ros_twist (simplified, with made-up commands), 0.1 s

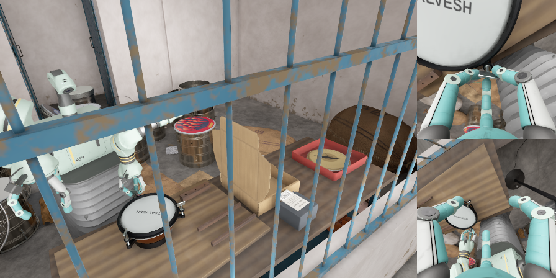R 560 -277 405, 0 1 -100, -94 -34 -1, 91, tips 0 -54 146, 47 27 147, -47 26 147. L 375 39 148, 0 -1 -100, -26 -97 1, 20, tips 0 20 148, 10 -14 146, -14 -8 147. Base. Camera 1201 -371 822, -61 65 -46, 75 66 -6

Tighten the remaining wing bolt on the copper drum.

right_twist: {linear: {x: 0.000, y: 0.000, z: 0.000}, angular: {x: 0.00, y: 0.00, z: 0.00}}
right_gripper: {position: 0.092}
right_thumb: {thumb_x: 0.000, thumb_y: 0.000, thumb_z: 0.000}
right_index: {index_x: 0.000, index_y: 0.000, index_z: 0.000}
right_middle: {middle_x: 0.000, middle_y: 0.000, middle_z: 0.000}
left_twist: {linear: {x: 0.000, y: 0.000, z: 0.000}, angular: {x: 0.00, y: 0.00, z: 0.00}}
left_gripper: {position: 0.017}
left_thumb: {thumb_x: 0.000, thumb_y: -0.019, thumb_z: -0.003}
left_index: {index_x: 0.012, index_y: 0.001, index_z: 0.000}
left_middle: {middle_x: 0.000, middle_y: 0.000, middle_z: 0.000}
cmd_vel: {linear: {x: 0.000, y: 0.000}, angular: {z: 0.00}}
